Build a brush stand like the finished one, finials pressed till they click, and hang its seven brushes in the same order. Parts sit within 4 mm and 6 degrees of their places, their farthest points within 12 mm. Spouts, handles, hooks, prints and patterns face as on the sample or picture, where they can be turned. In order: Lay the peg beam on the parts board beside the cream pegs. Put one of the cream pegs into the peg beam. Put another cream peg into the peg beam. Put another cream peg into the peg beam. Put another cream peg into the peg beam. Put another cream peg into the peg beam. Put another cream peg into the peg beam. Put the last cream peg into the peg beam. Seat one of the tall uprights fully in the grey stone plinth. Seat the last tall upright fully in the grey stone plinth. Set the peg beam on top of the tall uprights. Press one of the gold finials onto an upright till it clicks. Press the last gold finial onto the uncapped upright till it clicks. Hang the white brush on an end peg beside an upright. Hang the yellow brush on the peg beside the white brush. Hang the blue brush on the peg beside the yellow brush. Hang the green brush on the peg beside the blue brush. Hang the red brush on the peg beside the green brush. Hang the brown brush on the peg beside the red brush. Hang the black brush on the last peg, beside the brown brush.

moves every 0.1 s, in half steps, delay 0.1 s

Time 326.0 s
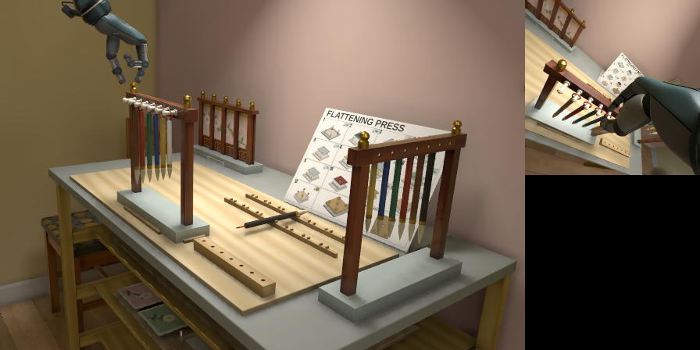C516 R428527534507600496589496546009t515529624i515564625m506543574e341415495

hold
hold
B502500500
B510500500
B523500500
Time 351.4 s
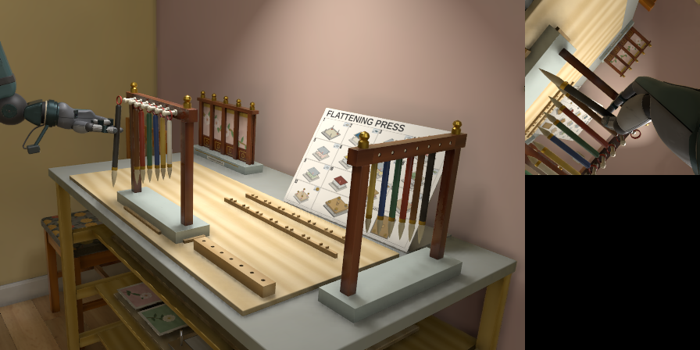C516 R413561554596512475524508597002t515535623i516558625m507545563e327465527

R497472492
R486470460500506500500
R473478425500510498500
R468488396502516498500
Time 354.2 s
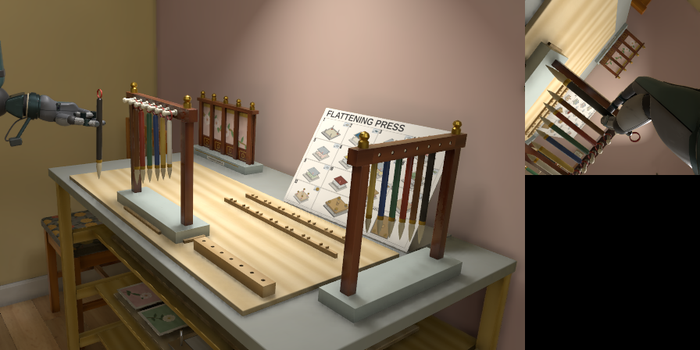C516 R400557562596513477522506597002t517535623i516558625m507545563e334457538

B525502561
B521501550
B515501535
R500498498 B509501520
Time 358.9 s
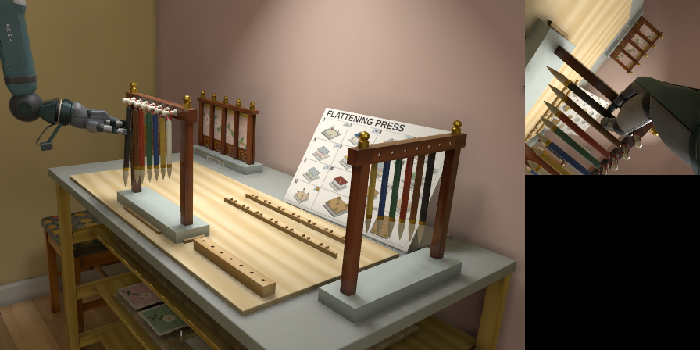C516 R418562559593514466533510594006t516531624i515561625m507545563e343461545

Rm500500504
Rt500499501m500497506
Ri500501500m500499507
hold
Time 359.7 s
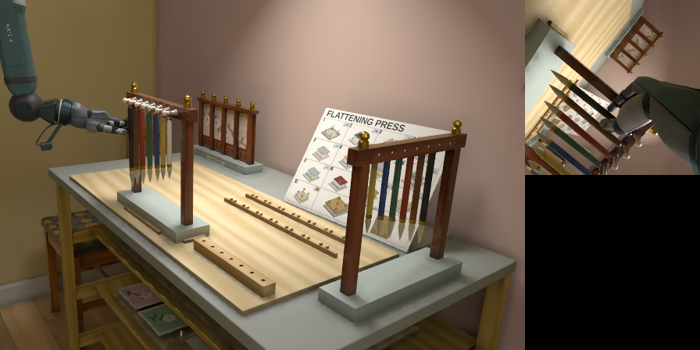C516 R418562559593514466533510594009t515529625i516564625m507543572e343461545

hold
Rm500500501
hold
hold
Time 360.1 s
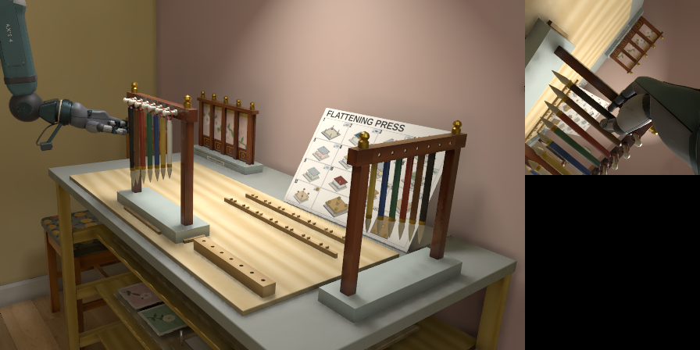C516 R418562559593514466533510594009t515529625i515564625m506543573e343461545

R492500503
R481498506500498500500
R469482507
R464458502500498500500
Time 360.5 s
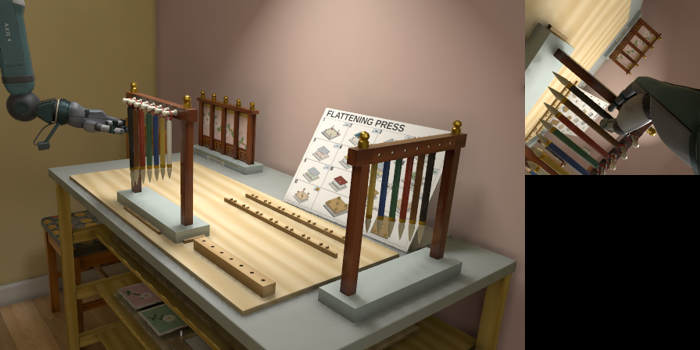C516 R415562560593515466532510594010t515529625i515565625m506543574e343461545

R470440495
R485434490
R497442490
R503458490500502500500
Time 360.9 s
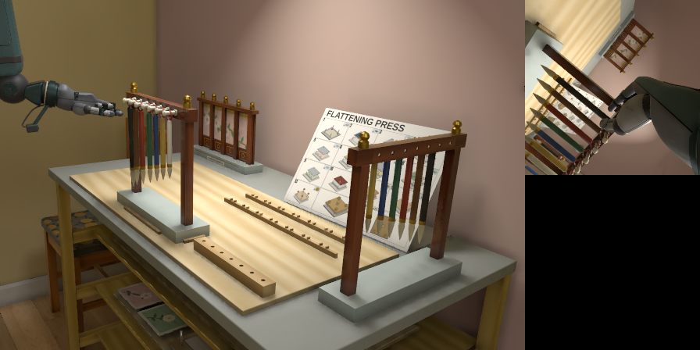C516 R410550559593515467532510594010t515529625i515565625m506543574e337450544

R505474492
R503484494
R502492498
R500496498
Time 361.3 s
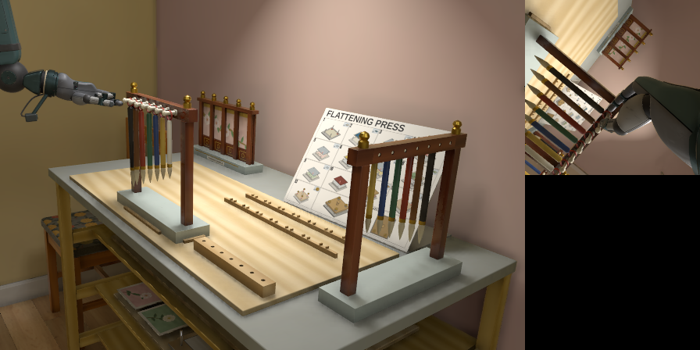C516 R411545558593515466533510594010t515529625i515565625m506543574e334444542

hold
hold
R504500498500500500500
R508500497
R511500495500502500500
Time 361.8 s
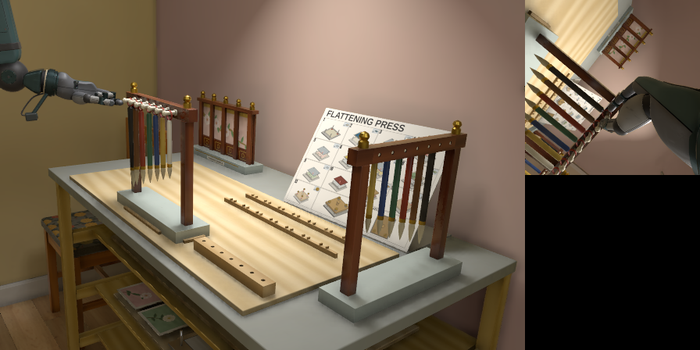C516 R412544557593515466533510594010t515529625i515565625m506543574e334444542

R511500493
R508500497
R508498501
hold
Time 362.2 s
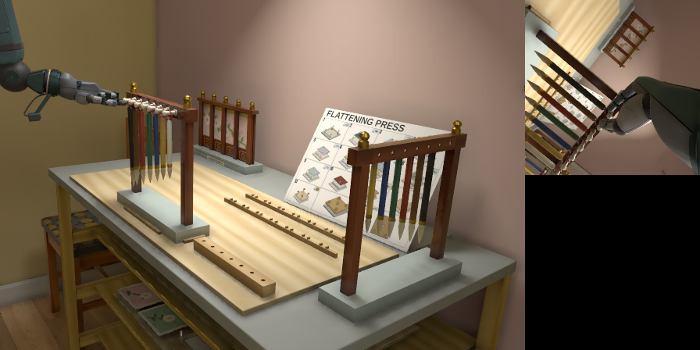C516 R413544556593515465534510594010t515529625i515565625m506543574e334444542

R504500500
hold
R502500500
hold
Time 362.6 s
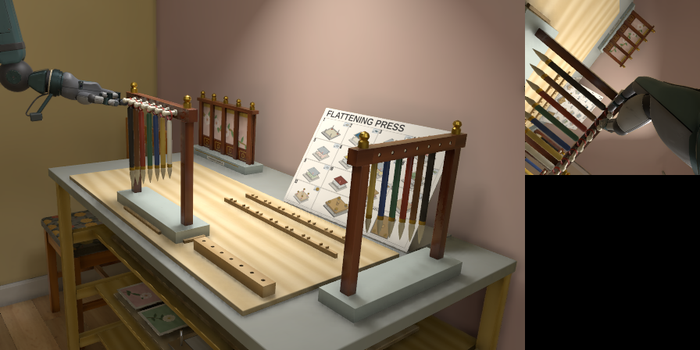C516 R414544557592515465534510594010t515529625i515565625m506543574e334444541

hold
hold
hold
hold
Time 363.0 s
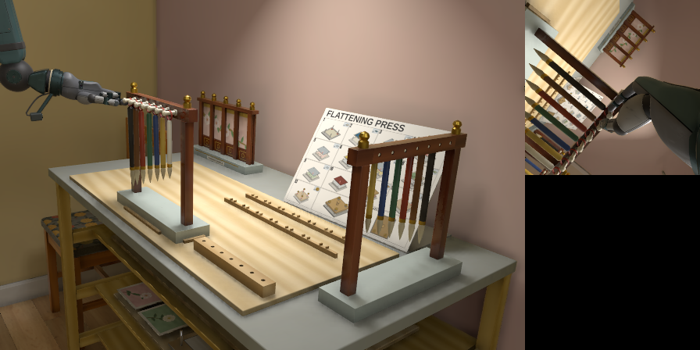C516 R414544557593515465534510594010t515529625i515565625m506543574e334444541

hold
hold
hold
hold
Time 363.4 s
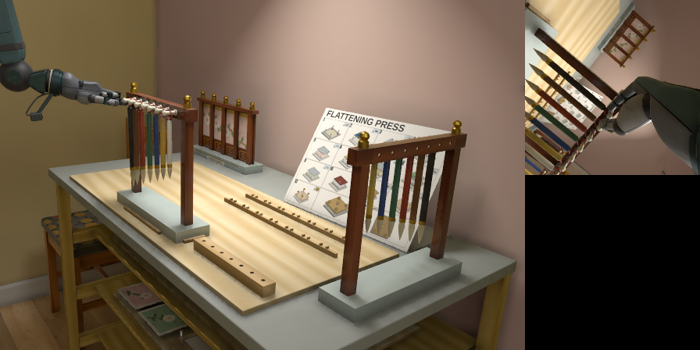C516 R414544557593515465534510594010t515529625i515565625m506543574e334444541

hold
hold
R484500500
R464500500500498500500
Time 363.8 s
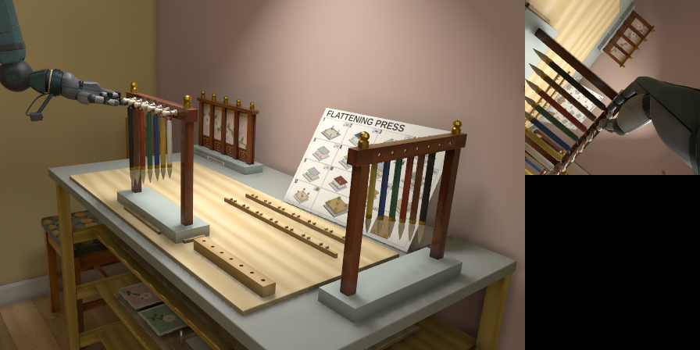C516 R414544557593515465534510594010t515529625i515565625m506543574e334444541

R440500500500496500500
R423500502500494500500
R430500501
R446500500500496500500
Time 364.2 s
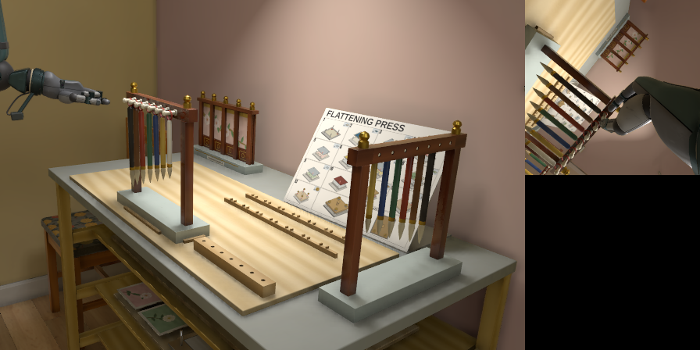C516 R401544557593515468531511595010t515529625i515565625m506543574e332442543

R468500499
R482500500
hold
R496500500
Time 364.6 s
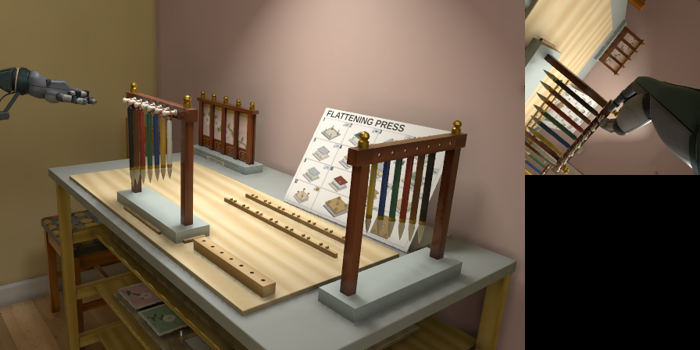C516 R395544557594515469529510595010t515529625i515565625m506543574e331441544

R500500500
hold
hold
hold
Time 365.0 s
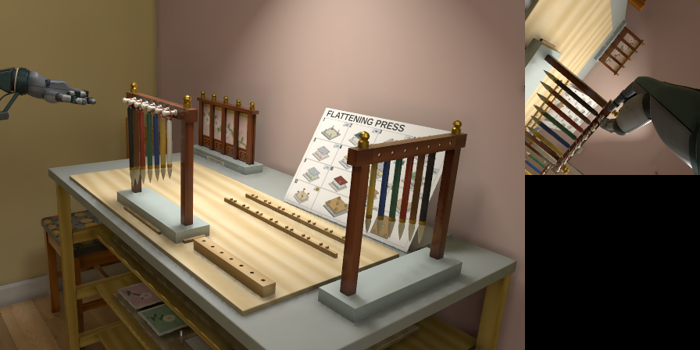C516 R395544557594515469529510595010t515529625i515565625m506543574e331441544

hold
hold
hold
hold
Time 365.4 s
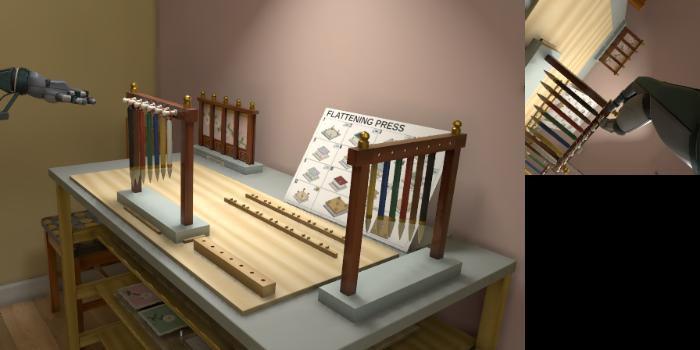C516 R395544557594515469529510595010t515529625i515565625m506543574e331441544

hold
hold
hold
hold
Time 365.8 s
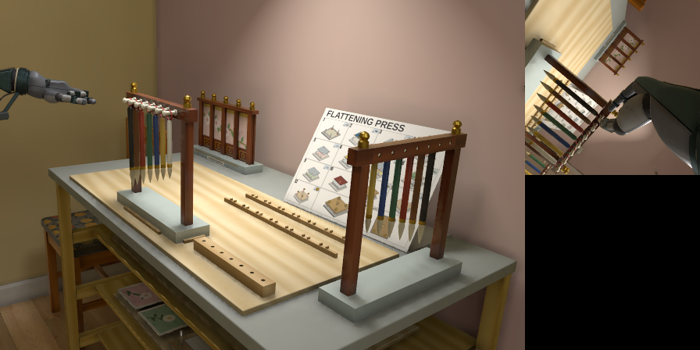C516 R395544557594515469529510595010t515529625i515565625m506543574e331441544

done
